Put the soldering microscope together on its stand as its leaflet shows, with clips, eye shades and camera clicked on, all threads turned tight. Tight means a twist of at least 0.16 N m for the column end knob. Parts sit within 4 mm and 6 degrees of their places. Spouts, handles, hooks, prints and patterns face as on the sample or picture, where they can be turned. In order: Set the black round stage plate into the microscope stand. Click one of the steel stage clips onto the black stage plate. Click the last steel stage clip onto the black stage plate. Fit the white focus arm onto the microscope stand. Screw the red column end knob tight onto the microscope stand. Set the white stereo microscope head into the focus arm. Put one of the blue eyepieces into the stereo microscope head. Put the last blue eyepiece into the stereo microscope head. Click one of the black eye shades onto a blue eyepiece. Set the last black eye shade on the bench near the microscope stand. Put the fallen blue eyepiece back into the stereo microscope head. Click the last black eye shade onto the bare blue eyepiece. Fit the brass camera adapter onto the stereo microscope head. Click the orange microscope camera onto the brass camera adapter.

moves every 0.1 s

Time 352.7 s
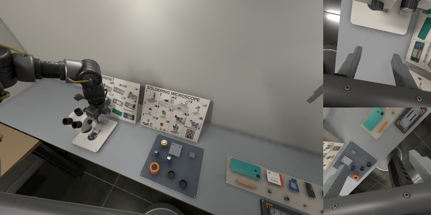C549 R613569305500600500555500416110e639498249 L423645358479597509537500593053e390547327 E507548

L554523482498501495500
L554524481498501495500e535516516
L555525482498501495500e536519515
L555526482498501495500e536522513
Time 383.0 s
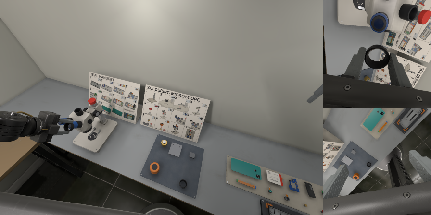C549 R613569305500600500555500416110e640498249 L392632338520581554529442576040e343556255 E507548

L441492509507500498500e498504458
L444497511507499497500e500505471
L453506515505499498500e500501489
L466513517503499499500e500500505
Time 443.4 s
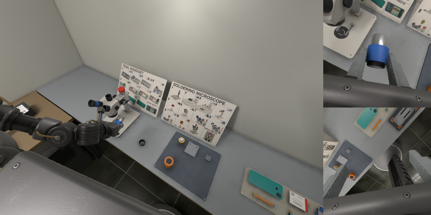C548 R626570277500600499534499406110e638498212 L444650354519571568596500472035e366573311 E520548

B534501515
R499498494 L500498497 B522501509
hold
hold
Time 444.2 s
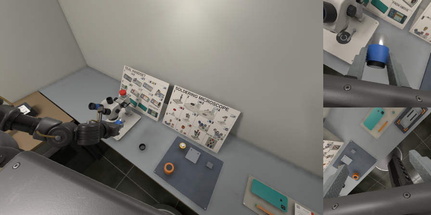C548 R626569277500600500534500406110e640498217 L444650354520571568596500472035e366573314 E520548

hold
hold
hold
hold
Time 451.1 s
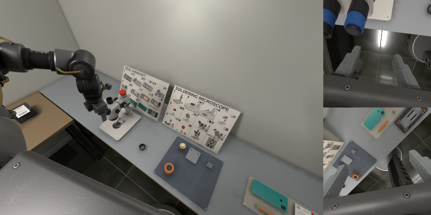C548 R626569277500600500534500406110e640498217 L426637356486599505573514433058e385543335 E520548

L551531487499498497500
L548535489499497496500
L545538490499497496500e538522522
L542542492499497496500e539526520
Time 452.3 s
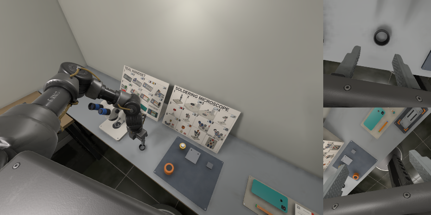C548 R626569277500600500534500406110e640498217 L467685349497600500580502440058e423577350 E520548

L506536500500498498500
L503528500
L500521500
L500512500
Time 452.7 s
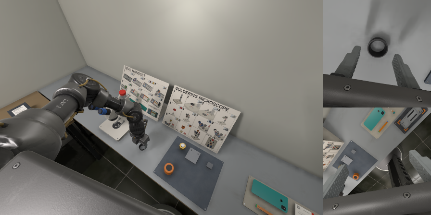C548 R626569277500600500534500406110e640498217 L469699349500600499582500442058e426585347 E520548

L500505500
hold
hold
hold
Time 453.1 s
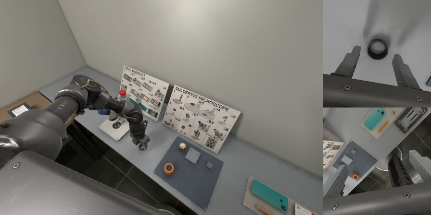C548 R626569277500600500534500406110e640498217 L469700349500600500582500442058e426586347 E520548

L500507500
L500514500
L500519499
L500516500
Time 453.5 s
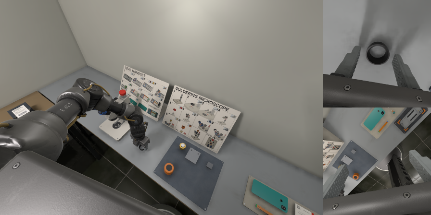C548 R626569277500600500534500406110e640498217 L469705349500600500582500442058e428589346 E520548

L501510500
L501503500501501499500
L500500500
L499500500500500500460
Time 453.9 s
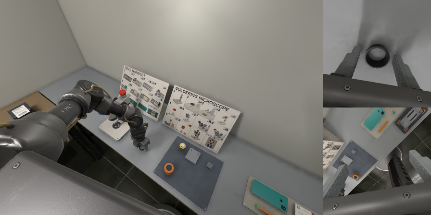C548 R626569277500600500534500406110e640498217 L469707349500600500581500442058e428591346 E520548

L500500500500500500460
L500500500500500500460
L500500500500500500460
L500500500500500500460
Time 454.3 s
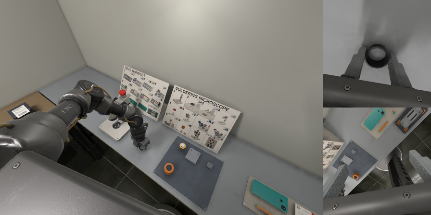C548 R626569277500600500534500406110e640498217 L469707349500600500581500442040e428591346 E520548

hold
hold
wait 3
L500489500
L500477501502500499500
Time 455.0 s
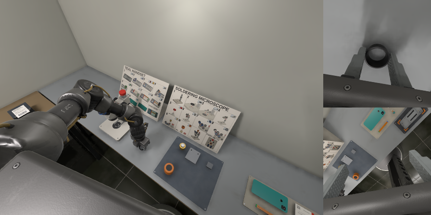C548 R626569277500600500534500406110e640498217 L469706348500600500581500442040e428590346 E520548

L499461502505499496500
L496451502508499495500e468466505
L491444503509499493500e461461502
L486443504510500493500
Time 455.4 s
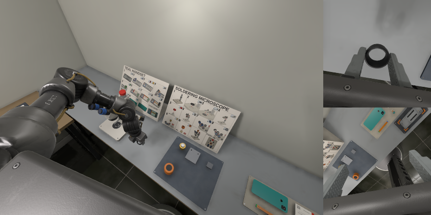C548 R626569277500600500534500406110e640498217 L467686350507599511582500443040e417579348 E520548

L481444504510499493500
L477446505510499493500
L472448506510499493500
L468450507510500493500
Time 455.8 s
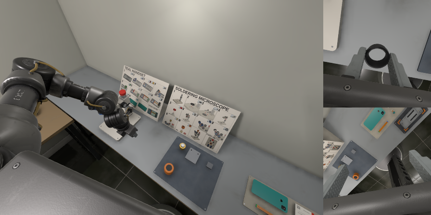C548 R626569277500600500534500406110e640498217 L460669351515596522582500443040e397566342 E520548

L464452507510500493500
L461454508510499493500
L458457508510499493500
L456460509510499493500
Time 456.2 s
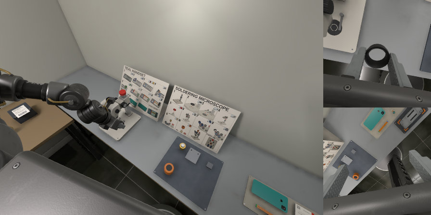C548 R626569277500600500534500406110e640498217 L444649354524590536583500444040e373559325 E520548

L454464510510500493500
L452467512511499493500
L451472513510499493500
L452477514510499493500
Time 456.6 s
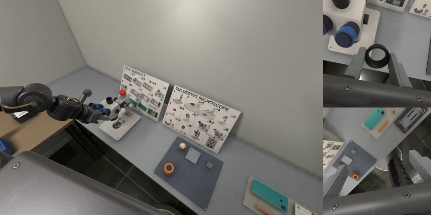C548 R626569277500600500534500406110e640498217 L426637359532582548583500445040e355557298 E520548

L458485516509500494500e483504449
L465493517507500495500e490505466
L478502517504500497500
L489508515
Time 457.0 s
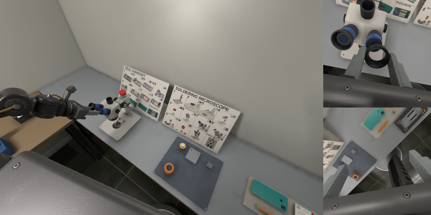C548 R626569277500600500534500406110e640498217 L414635365537576554583499445040e350559284 E520548

L498508510
L500504505
hold
hold
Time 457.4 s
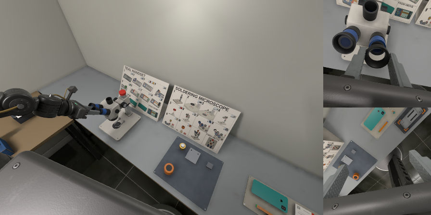C548 R626569277500600500534500406110e640498216 L414637367536576554583499445040e350559285 E520548

hold
hold
hold
L501501501
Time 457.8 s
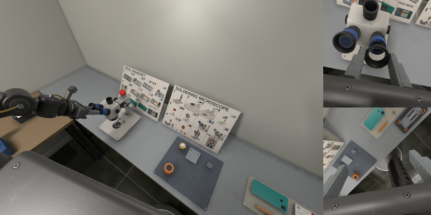C548 R626569277500600500534500406110e640498217 L414637367536576554583499445040e350559286 E520548

hold
L501500500
hold
hold
L502504503
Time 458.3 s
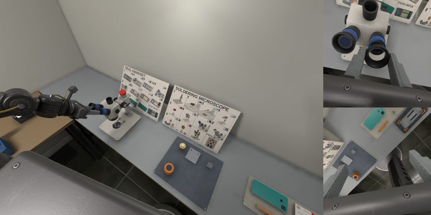C548 R626569277500600500534500406110e640498217 L414637367536576554583499445040e351559286 E520548

L504508505501500500500
L505510506
L505509506
L504507505
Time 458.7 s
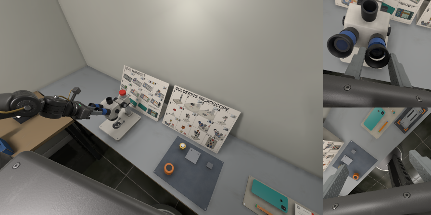C548 R626569277500600500534500406110e640498217 L416640369536575555583500445040e352559290 E520548

L503506504
hold
L501501501
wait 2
L501501501
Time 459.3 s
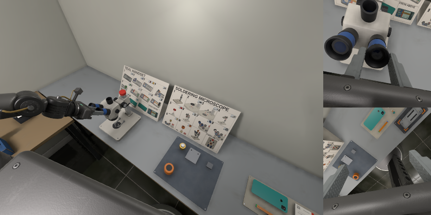C548 R626569277500600500534500406110e640498217 L416642370536575555583500445040e353558292 E520548

L501502502500500500510
L501502501500500500509
hold
hold
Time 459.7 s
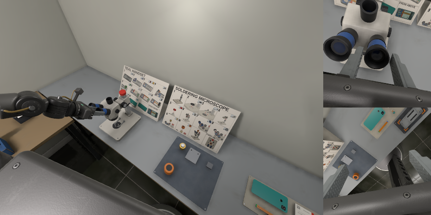C548 R626569277500600500534500406110e640498217 L416642370536575555583500445049e353559293 E520548

hold
L498496497
L496492494
L495489492
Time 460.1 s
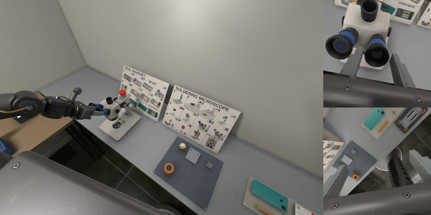C548 R626569277500600500534500406110e640498217 L416641369536575555583500445049e352558291 E520548

L495490493
L497493495499500501500
hold
hold
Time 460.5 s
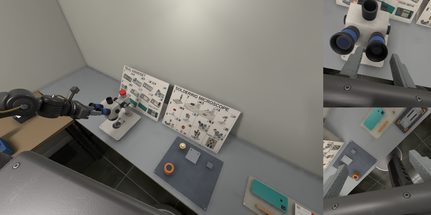C548 R626569277500600500534500406110e640498217 L415638368536576554583500445049e351558288 E520548

L500501501500500500480
hold
hold
hold
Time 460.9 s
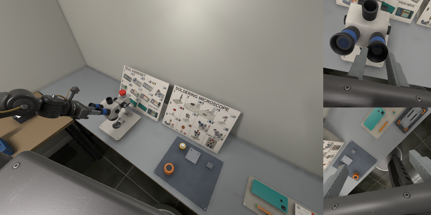C548 R626569277500600500534500406110e640498217 L415638368536576554583500445029e351558288 E520548

hold
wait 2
L502503503
L503507505
L504509507
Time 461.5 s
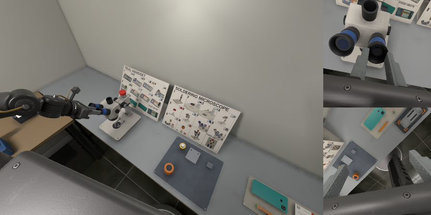C548 R626569277500600500534500406110e640498217 L415639369536576554584500445029e352558290 E520548

L503509508
L503511509
L502514510
L502514511
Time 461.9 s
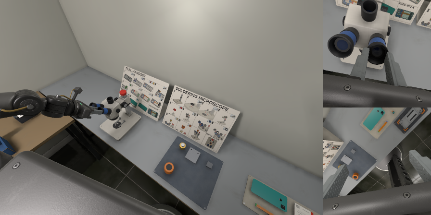C548 R626569277500600500534500406110e640498219 L416640371536575555583500445029e352559294 E520548

R500501507
L502514510
hold
R499500507
L502511508
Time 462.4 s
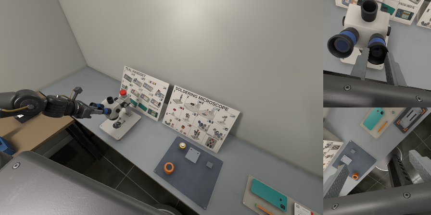C548 R626569277500600500534500406110e640498219 L416640372536575555583500445029e352559295 E520548

L501506505
R500501508 L499502501
L498497497
L495494498500500500494
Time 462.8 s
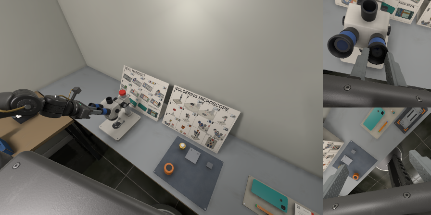C548 R626569277500600500534500406110e640498216 L415640369536576554584500445029e352558290 E520548

L489493501
R499499498 L483495505
R499500500 L480498508500499500500
L484500509
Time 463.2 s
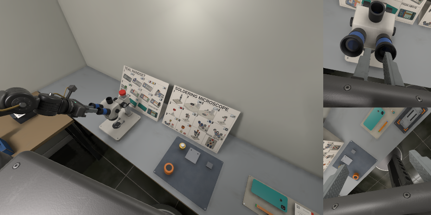C548 R626569277500600500534500406110e640498217 L411638370536576555583500445023e351558288 E520548

R500501502
L498500503
R501500498
hold
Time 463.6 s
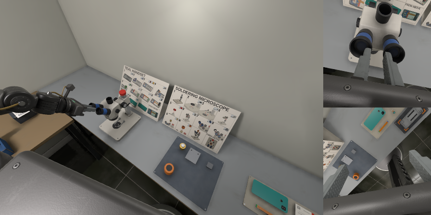C548 R626569277500600499534499406110e640498217 L408638372535576555584500446023e351558287 E520548

L501499499
hold
L499497498499501500500
L495491493499501501500e498504489
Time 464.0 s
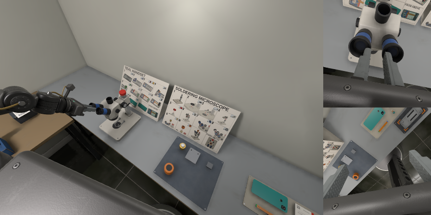C548 R626569277500600500534500406110e640498217 L408638372535576554584500445023e351558287 E520548

L493482490497502504527
L494476490494503507500
L500473498491504509500
L507475511488504511500
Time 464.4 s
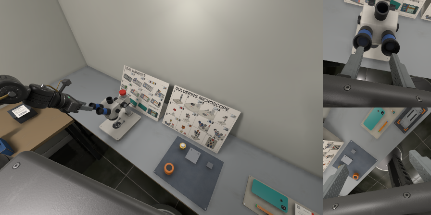C548 R626569277500600500534500406110e640498217 L406631369533580550582502443047e350558286 E520548

L515480524487505512500
R501501503 L520488532486506513500
L523495535486506513500
L523500535485506513500e549480573
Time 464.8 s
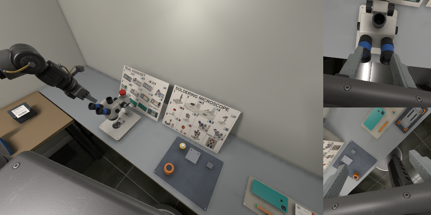C548 R626569277500600500534500406110e640498216 L412624378521593531577504436050e361553309 E520548

L523506532485506512500
L521512531485507512500
L519519526486507511500e561488554
L515525521487506510500e559491545
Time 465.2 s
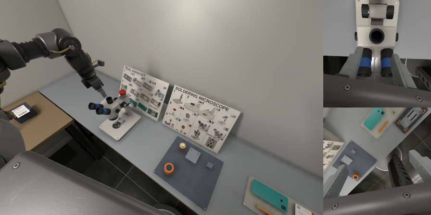C548 R626569277500600500534500406110e640498217 L420628390508599511570502429050e382547333 E520548

L509525514491504508500e546495531
L504523507494503505500e530502519
L500516502e515504509
hold
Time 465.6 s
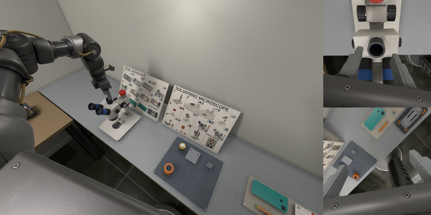C548 R626570277500600500534500406110e640498216 L422636394501600501567500426050e396547342 E520548

hold
hold
hold
hold
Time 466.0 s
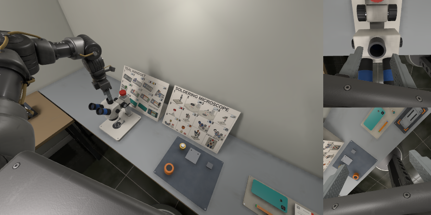C548 R626570277500600500534500406110e640498217 L423638394501600501567500426050e396547342 E520548

hold
L500507500
L500515500
L500520500500500501500
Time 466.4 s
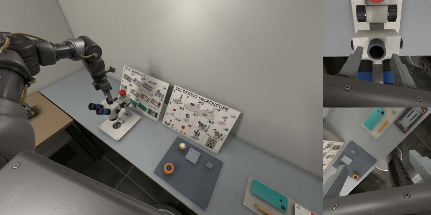C548 R626570277500600500534500406110e640498217 L423640394501600501567500426050e396549343 E520548

L500519501
L500517501
L500514500
L500508499
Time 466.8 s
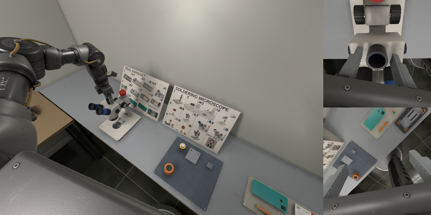C548 R626570277500600500534500406110e640498217 L423646394500600501567501426050e398552343 E520548

hold
L500500500
L500500500500500500493
hold
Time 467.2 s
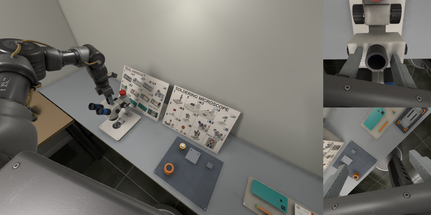C548 R626570277500600500534500406110e640498217 L423648394500600501567501426050e398553344 E520548

hold
L500500500500500500493
hold
L500500500500500500493
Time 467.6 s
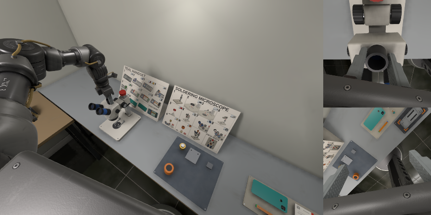C548 R626570277500600500534500406110e640498217 L423648394500600501567501426036e398553344 E520548

hold
L500500500500500500493
L500500500500500500504
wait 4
L500500500500502500500
hold
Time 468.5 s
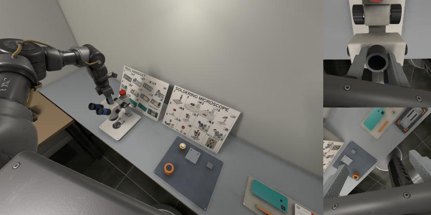C548 R626570277500600500534500406110e640498217 L423648394500600501566500425035e398553344 E520548

L500500499500502500500
hold
hold
L500500500500501500500
hold
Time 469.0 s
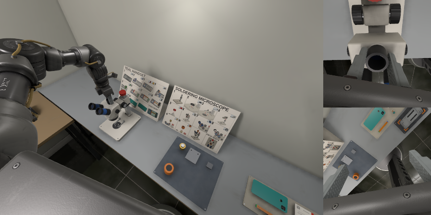C548 R626570277500600500534500406110e640498217 L423648394500600501566500425035e398553344 E520548

hold
hold
L500500500500500500515
hold
hold
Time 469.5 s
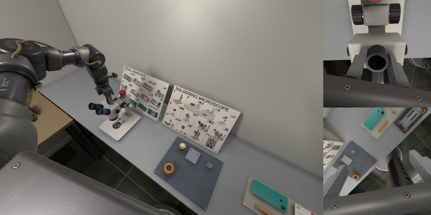C548 R626570277500600500534500406110e640498217 L423648394500600501565500424043e398553344 E520548

hold
hold
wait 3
L500489500
L501479500
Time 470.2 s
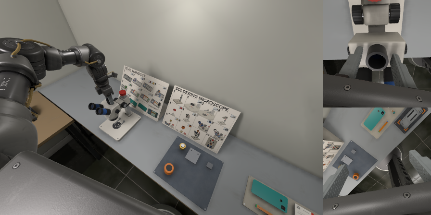C548 R626570277500600500534500406110e640498217 L423646394500600501565500424050e398552343 E520548

L505471500
L513473498500501500505
L529482497
L545493497
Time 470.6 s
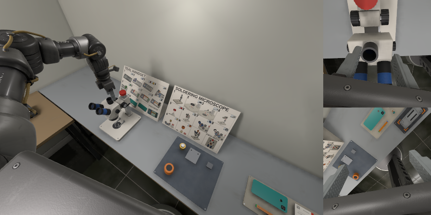C548 R626570277500600500534500406110e640498217 L427637394501600501565501424055e399547344 E520548

L556504495
L560510494
L559514492500501500500
L558516490e537506513
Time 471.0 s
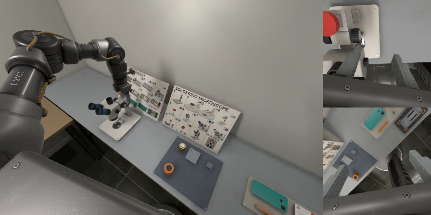C548 R626570277500600500534500406110e640498217 L449640392500600501564501424055e411549349 E520548

L556517488500501500500e540508511
L556519485
L555521483500501500500
L554520482
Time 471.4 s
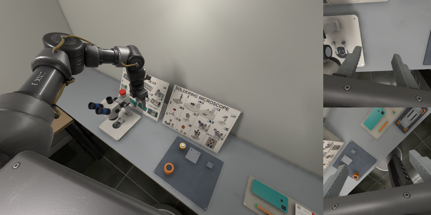C548 R626569277500600500534500406110e640498217 L473647386500600501563501423055e426552353 E520548

L552523480
L551524478500501500500
L551524476
L549524474
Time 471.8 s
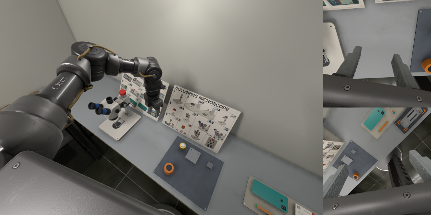C548 R626569277500600500534500406110e640498217 L492656378500600501563501422055e441559354 E520548

L549525472500501499500
L547526471
L545527470
L544527469499501500500
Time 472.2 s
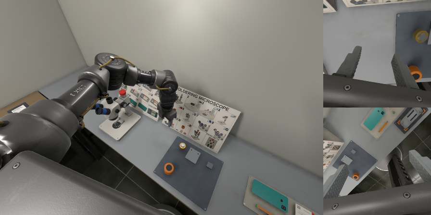C548 R626569277500600500534500406110e640498217 L510666367500600500562500422055e456568352 E520548

L543529468
L541530467500501500500
L538531467
L535530470
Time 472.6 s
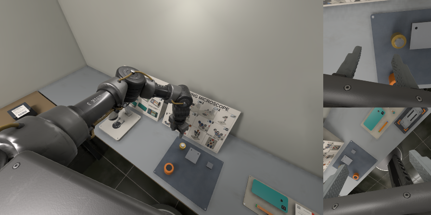C548 R626569277500600500534500406110e640498217 L525677355500600500561500421055e471577346 E520548

L529529475500501500500
L522527480
L514523486
L508519492
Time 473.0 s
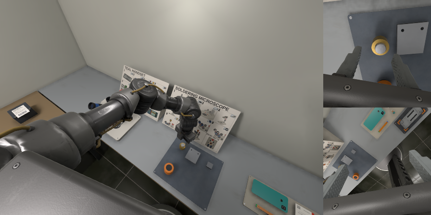C548 R626569277500600500534500406110e639498217 L532686348499600500560500420055e481585340 E520548

L504512497
hold
hold
hold
hold
